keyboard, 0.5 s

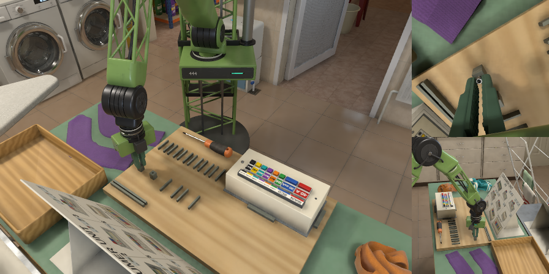R -217 675 643, 0 100 -1, 79 0 61, 8. Base. Camera 720, -2 66 75, 100 3 0

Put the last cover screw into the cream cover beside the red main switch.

> d32 r76 s11 q12 x7
